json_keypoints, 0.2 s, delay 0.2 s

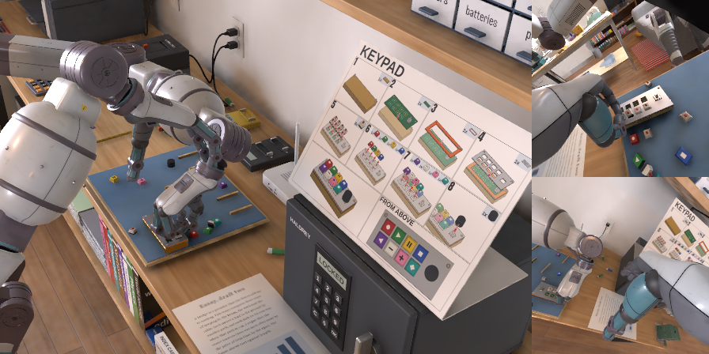R 498 -546 340, 0 0 -100, 100 0 0, 119, tips 21 -14 152, 30 130 154, 6 130 155. L 537 -408 53, -2 1 -100, 97 23 -1, 0, tips 25 -49 133, 28 -68 135, 9 -56 79. Camera 243 -1536 1018, 34 75 -57, 92 -40 1
{"right": {"points": [497.9, -545.7, 459.8, 428.5, -545.7, 339.8, 567.5, -545.7, 339.8], "thumb": [21.3, -13.5, 151.9], "index": [30.0, 129.6, 153.6], "middle": [5.7, 130.2, 154.5]}, "left": {"points": [538.4, -408.6, 173.3, 546.3, -405.5, 53.1, 526.8, -410.1, 53.4], "thumb": [24.5, -49.2, 132.8], "index": [27.9, -67.8, 134.7], "middle": [8.7, -55.6, 79.1]}}

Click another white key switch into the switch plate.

{"right": {"points": [498.1, -545.6, 459.8, 428.6, -545.6, 339.8, 567.6, -545.6, 339.9]}, "left": {"points": [538.5, -408.5, 170.1, 546.4, -405.4, 50.0, 526.9, -410.1, 50.2], "thumb": [25.5, -55.7, 129.8], "index": [28.9, -60.8, 131.7], "middle": [8.7, -55.3, 79.4]}}
